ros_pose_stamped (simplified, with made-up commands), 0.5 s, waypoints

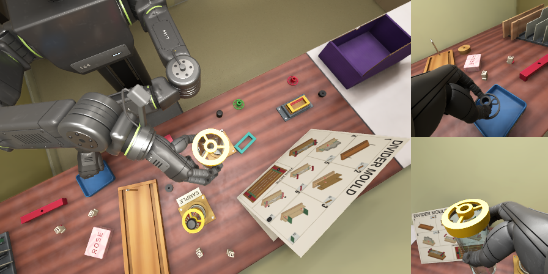R 626 175 343, 3 80 -59, 100 -4 0, 47, tips 13 9 104, 20 69 105, 5 69 105, -8 36 47, -18 35 43. L 461 -185 96, -9 -45 -89, -98 19 0, 6, tips 13 -25 104, 13 -50 105, 6 -38 53, -8 -36 47, -18 -35 43. Base. Camera 687 144 696, -26 11 -96, 43 90 -2
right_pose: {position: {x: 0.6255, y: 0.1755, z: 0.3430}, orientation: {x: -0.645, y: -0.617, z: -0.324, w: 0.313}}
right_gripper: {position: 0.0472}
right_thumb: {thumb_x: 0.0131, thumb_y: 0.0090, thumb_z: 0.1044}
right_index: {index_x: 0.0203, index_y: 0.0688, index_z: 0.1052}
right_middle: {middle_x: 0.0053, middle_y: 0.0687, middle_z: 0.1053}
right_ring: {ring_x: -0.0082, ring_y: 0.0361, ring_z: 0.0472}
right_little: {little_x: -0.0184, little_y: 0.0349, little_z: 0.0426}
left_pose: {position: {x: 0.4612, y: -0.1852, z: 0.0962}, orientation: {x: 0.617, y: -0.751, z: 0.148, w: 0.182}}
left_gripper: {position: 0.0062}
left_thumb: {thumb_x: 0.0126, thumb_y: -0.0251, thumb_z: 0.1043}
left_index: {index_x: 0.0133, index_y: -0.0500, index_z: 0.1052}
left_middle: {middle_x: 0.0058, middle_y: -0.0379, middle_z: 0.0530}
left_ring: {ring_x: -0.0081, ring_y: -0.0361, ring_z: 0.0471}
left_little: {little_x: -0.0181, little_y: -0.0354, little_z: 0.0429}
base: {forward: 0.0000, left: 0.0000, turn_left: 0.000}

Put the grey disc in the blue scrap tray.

right_pose: {position: {x: 0.6254, y: 0.1756, z: 0.3433}, orientation: {x: -0.645, y: -0.617, z: -0.324, w: 0.313}}
right_gripper: {position: 0.0324}
right_thumb: {thumb_x: 0.0167, thumb_y: 0.0410, thumb_z: 0.0964}
right_index: {index_x: 0.0180, index_y: 0.0526, index_z: 0.1024}
right_middle: {middle_x: 0.0057, middle_y: 0.0538, middle_z: 0.1021}
right_ring: {ring_x: -0.0083, ring_y: 0.0354, ring_z: 0.0471}
right_little: {little_x: -0.0181, little_y: 0.0349, little_z: 0.0425}
left_pose: {position: {x: 0.4670, y: -0.2076, z: 0.0842}, orientation: {x: 0.613, y: -0.754, z: 0.148, w: 0.183}}
left_gripper: {position: 0.0000}
left_thumb: {thumb_x: 0.0136, thumb_y: -0.0311, thumb_z: 0.1023}
left_index: {index_x: 0.0133, index_y: -0.0450, index_z: 0.1032}
left_middle: {middle_x: 0.0058, middle_y: -0.0379, middle_z: 0.0535}
left_ring: {ring_x: -0.0082, ring_y: -0.0362, ring_z: 0.0470}
left_little: {little_x: -0.0177, little_y: -0.0352, little_z: 0.0435}
base: {forward: 0.0000, left: -0.0001, turn_left: 0.000}
